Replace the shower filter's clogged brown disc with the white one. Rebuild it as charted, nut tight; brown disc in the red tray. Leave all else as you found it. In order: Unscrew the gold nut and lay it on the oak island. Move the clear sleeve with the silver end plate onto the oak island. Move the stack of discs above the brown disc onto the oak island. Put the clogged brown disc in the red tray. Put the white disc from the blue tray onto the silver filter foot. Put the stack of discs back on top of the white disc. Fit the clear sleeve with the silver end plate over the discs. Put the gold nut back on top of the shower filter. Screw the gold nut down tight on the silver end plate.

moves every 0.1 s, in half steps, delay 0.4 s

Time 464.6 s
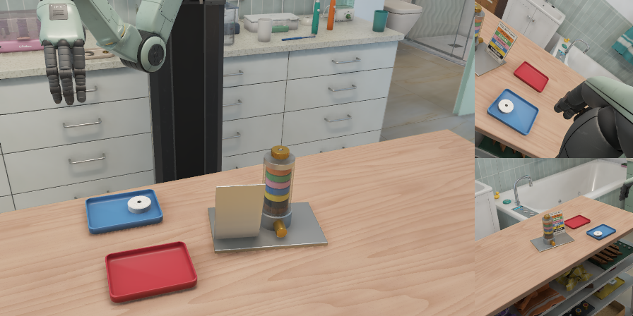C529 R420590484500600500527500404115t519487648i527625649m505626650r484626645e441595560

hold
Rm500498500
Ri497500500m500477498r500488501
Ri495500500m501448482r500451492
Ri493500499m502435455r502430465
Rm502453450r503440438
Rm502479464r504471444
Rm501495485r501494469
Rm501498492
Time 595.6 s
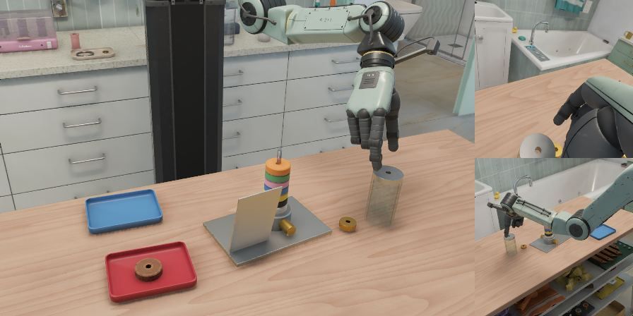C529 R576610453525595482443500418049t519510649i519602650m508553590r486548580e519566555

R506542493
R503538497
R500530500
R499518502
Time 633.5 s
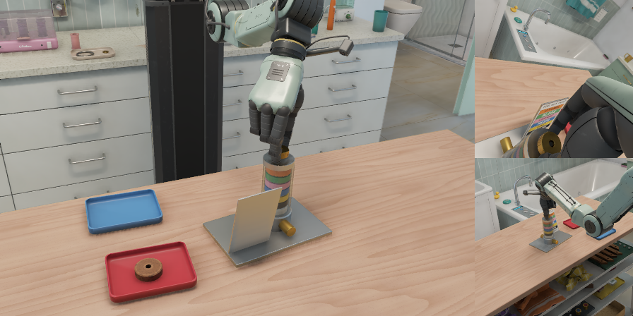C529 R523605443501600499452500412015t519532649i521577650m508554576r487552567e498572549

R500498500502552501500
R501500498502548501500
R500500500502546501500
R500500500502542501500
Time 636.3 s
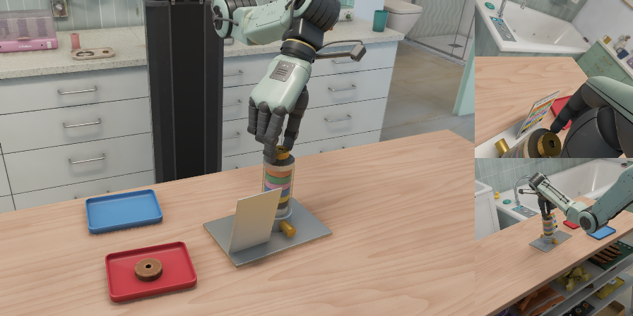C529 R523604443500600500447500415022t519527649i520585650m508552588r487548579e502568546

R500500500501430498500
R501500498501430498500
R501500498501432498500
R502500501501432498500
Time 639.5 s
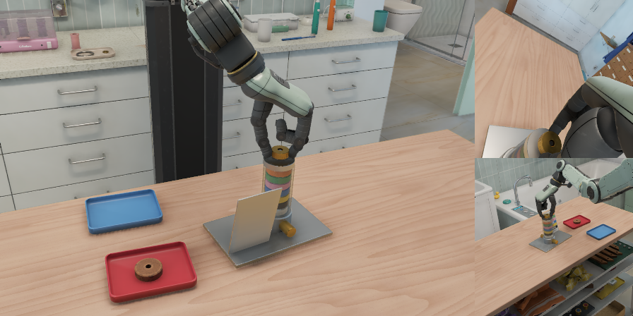C529 R523605443500600500600500496013t518533649i520578650m508552585r487549575e483549523

R500500500500572500500t503515497m500500497r500501497
R500500500499572502500
R500500500499570502500m500501498r500501498
R500500500498568499500r500501498
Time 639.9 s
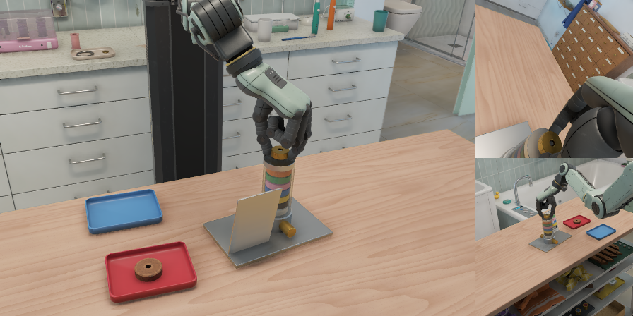C529 R523605443500600501589500454013t519533648i521578650m509552579r487549571e483562534

R500500500498568499500
R500500500499570502500
R500500500501570502500
R500500500499568502500
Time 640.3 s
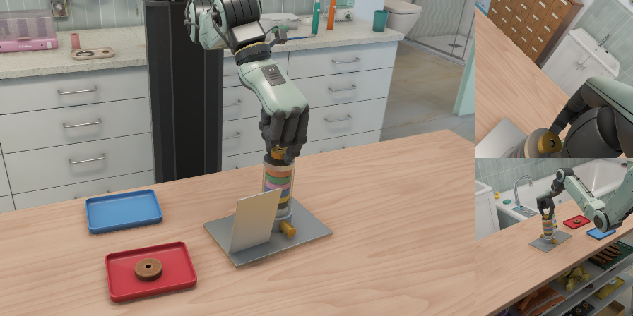C529 R523605443500600500552500414014t519532649i521578650m509553577r487551568e486572545

R500500500499568502500
R500500500501572502500
R498500499501574502500
R498500499501574502500
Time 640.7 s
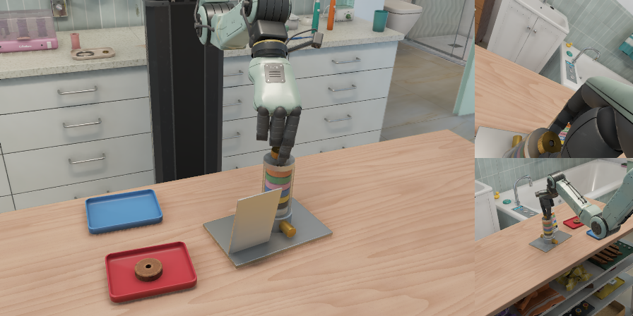C529 R523605443501600500501500400014t519533649i520578650m509553576r487551567e491574551

R500500500502574501500
R500500500502574501500
R498500501501572502500t505515496m500501499r500501500
R499498502501560502500
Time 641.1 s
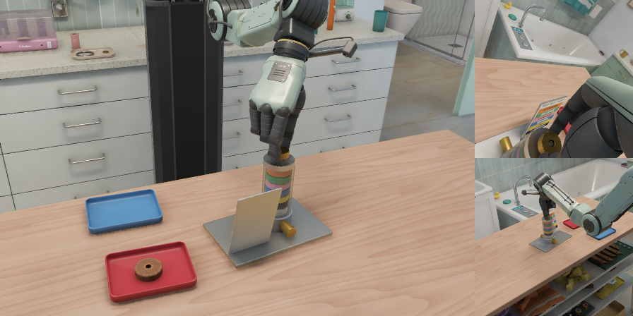C529 R523605443500600500448500414014t519532649i521578650m509553576r487551567e499571548

R499498502502548501500
R498500499502544501500
R498500499502544501500
R500498500502540501500
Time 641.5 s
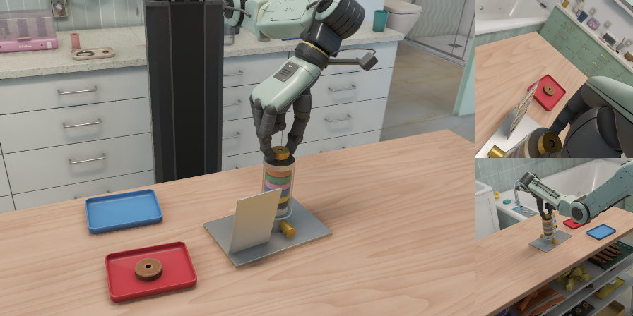C529 R523605443500600499411500454014t519532649i520578650m509554576r487552567e508559539

R500498500502532501500
R498498501502520499500
R498498501501510498500
R498498501500502500500
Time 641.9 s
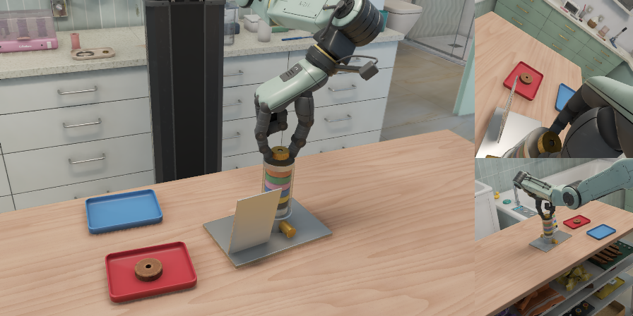C529 R523605443500600499401500486014t520533649i520578650m509554576r487552567e513546530

hold
Ri502488497
Rt501507499i501494499
Rt499500500i500499500
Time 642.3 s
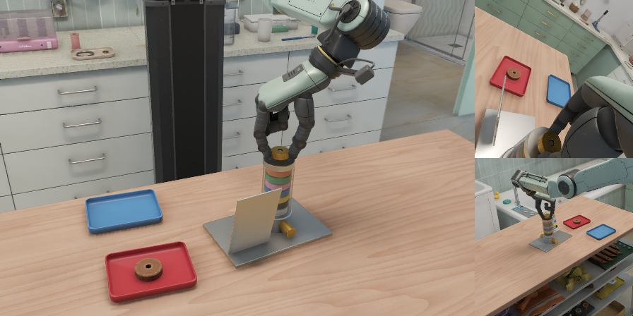C529 R523605443500600500400500499014t520533649i520578650m509554575r487552567e515536524

R498498499500498500500t500499500i500501500
R499500498500496500500
R499500498500492500500t501500500i500501500
R500500500500486500500t501500500i500502500
R500500500500476500500t501497500i500504500
R498500499500464500500t500497499
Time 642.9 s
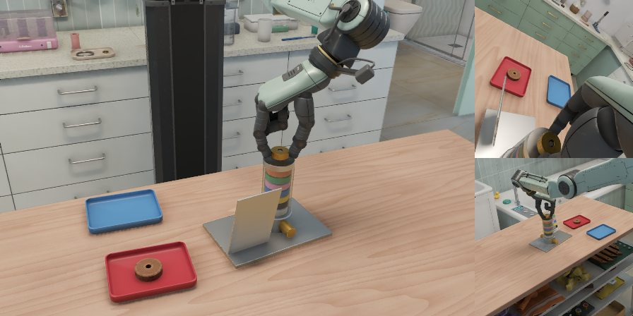C529 R523605443500600500400500498017t520530649i520579650m509554575r487552567e515536524

R500502500500458500500t500497499i499502500
R500500500500458500500m500499504r500498503
R500500500500456500500t499500500i499501500m500498508r500497507
R500502500500446500500i500501500m500498509r500497508
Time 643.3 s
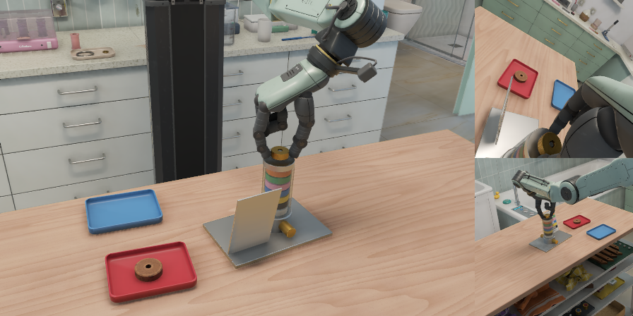C529 R523604443500600500401500486020t520529649i520582650m509554575r487552567e514543528

R500502500500432500500m499499508r500498508
R498500499500426500500t500501500m499500503r500499506
R500500500498426499500m500500503
R500500500499426498500m500500503
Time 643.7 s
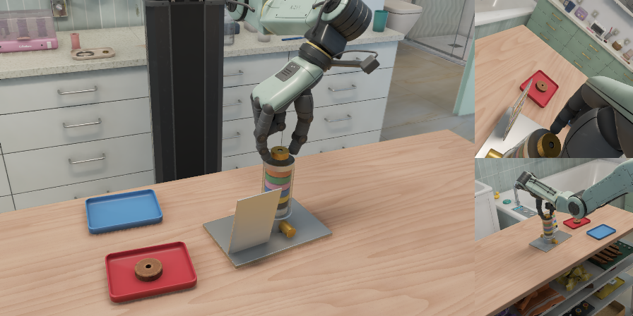C529 R523604443500600500411500455023t520526648i520584650m509553579r487550570e509556536

R500500500501428498500
R501500498500430500500m500501502
R502502499501430498500
R502502501501430498500
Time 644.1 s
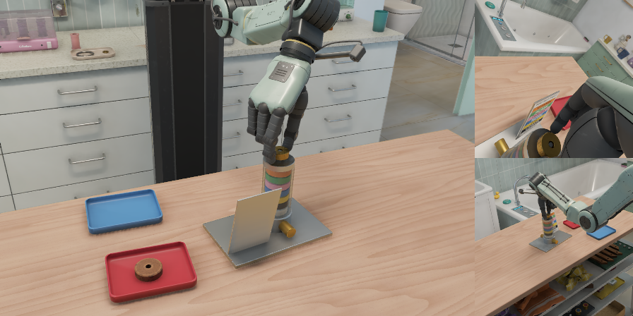C529 R523604442499600500447500415022t520527648i520585650m508552586r487548579e501569546

R500500500501430498500
R500500500501430498500
R501500498501430496500
R501500498501430496500
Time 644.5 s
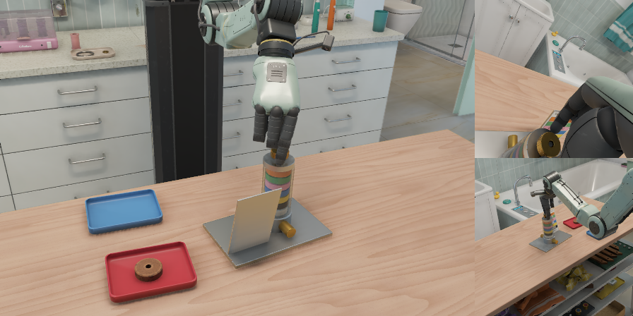C529 R523605442499600500500500400022t520527648i520585650m508552589r487548579e493574550

R501502498502430499500
R502500501502430499500
R502498501502428499500
R500500500502428499500
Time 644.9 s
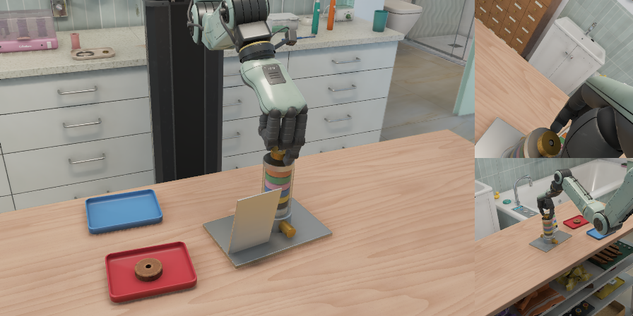C529 R523604443499600499551500414022t520527648i520585650m508552589r487548579e486573547

R500498500501438498500
R500498500501448498500
R501498502502452501500
R500498500502454501500
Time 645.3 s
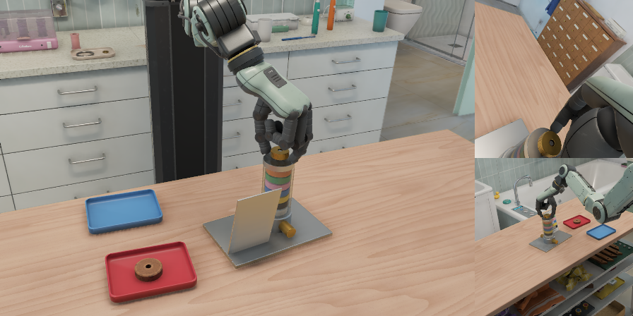C529 R523605443499600499588500453022t520527648i520585650m508552589r487548579e483564536

R500500500500462500500
R500500500500470500500
R501500502500482500500
R500496500500494500500
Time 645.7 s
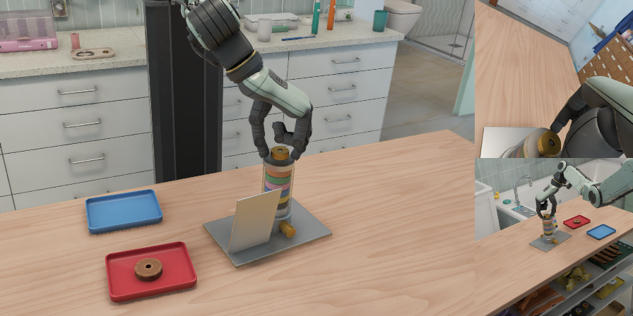C529 R523605443500600500600500495022t520527648i520585650m508552589r487548579e483551524

hold
hold
hold
hold
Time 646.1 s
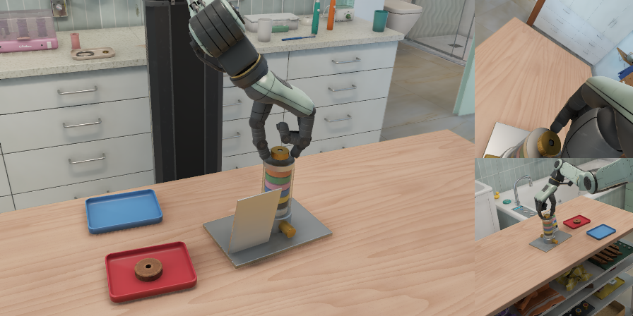C529 R523605443500600500598500518022t520527648i520585650m508552589r487548579e484540517

Rt500502500i500497500
R500500500500502500500t500504500i500495500
hold
R500500500500502500500t500504500i501495500
R500500500500504500500t500503500i501495500
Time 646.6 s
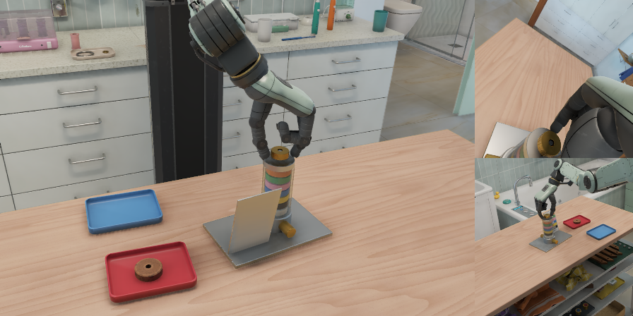C529 R523604443500600500598500518022t520527648i520585650m508552589r487548579e484540517

R500500500500506500500t500502500i501496499
R500500500500510500500t501507499i501492498m500500497r500501498
R500500500500518500500t501512497i501487496m500499496r500500496
R499500502500532500500t501513497m500500496
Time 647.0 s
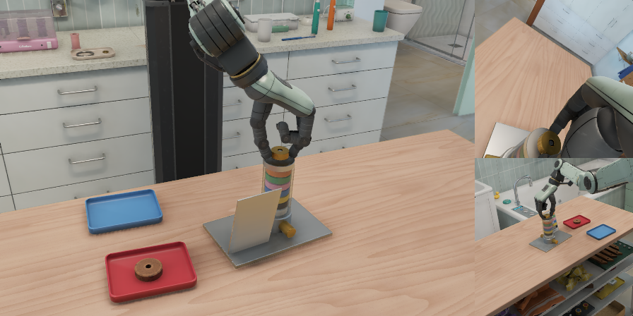C529 R523605443500600500599500517017t520531649i520581650m508552589r487548579e484540517

R499500502500544500500t502514497i502486497m500500496r500500497
R500500500500548500500m500500496r500500497
R500500500500550500500m500500496r500500497
R500500500500560500500m500500496r500501497
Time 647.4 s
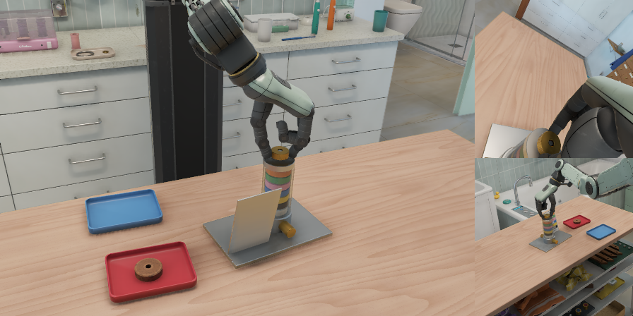C529 R523605442500600500600500505014t519532648i520579650m508552586r487548577e483545520

R500502500500568500500m500500496r500501497
R500500500498572499500
R500500500498572501500m500501497r500501497
R500502500499570502500
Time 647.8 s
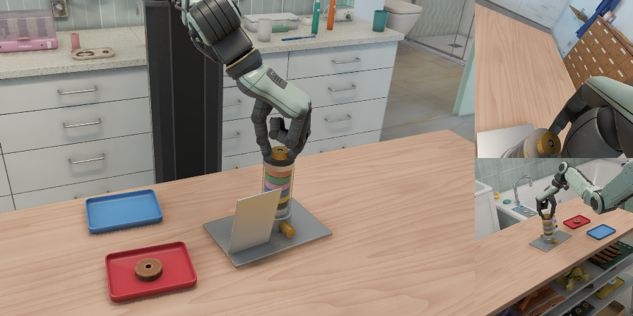C529 R523605442500600500594500467014t519532649i521578650m508552581r487548573e483558530

R500502500500568500500
R500502500500568500500t504514496m500501499r500502498
R500502500499568502500
R500500500499568502500
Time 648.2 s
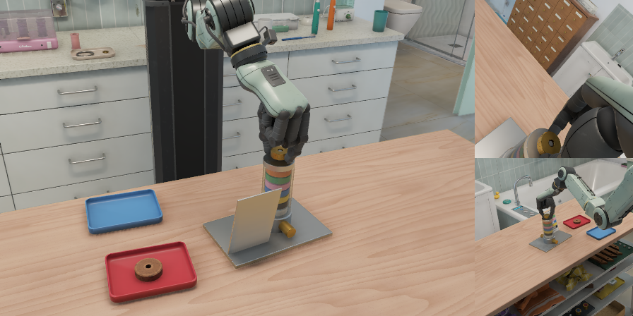C529 R523605442500600500563500422015t519532649i521578650m508553577r487550569e484570543

R500500500501568502500
R500500500501568502500
R501500498501570502500
R501500498501572502500
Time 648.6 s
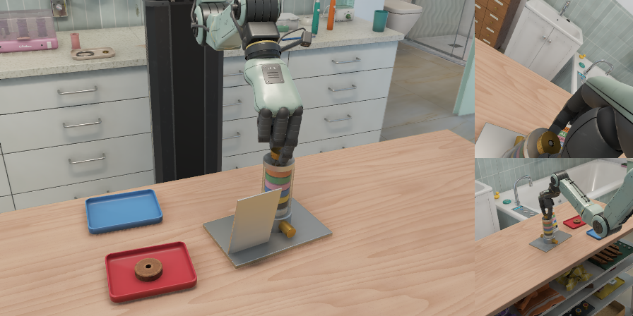C529 R523605443501600500516500401015t519532648i521578650m508554576r487552567e489574550

R502500501501574502500
R502500501501576502500
R501500498501576502500
R501500498501572502500
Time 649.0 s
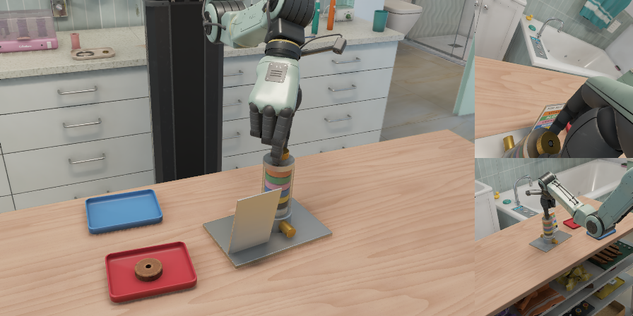C529 R523605443501600500463500407016t520531648i521577650m508554576r487552567e496572549

R500500500501560502500
R500500500502550501500t505515497i501489497
R500500500502546501500
R500500500502544501500
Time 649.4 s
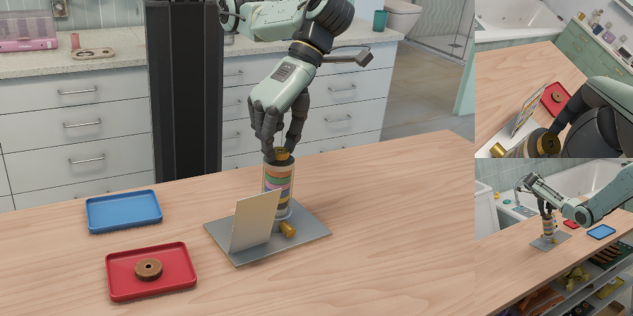C529 R523605443501600499418500442016t519531648i521577650m508554576r487552567e505563542

R501500498502538499500
R498500499504530499500
R498500499504516501500
hold
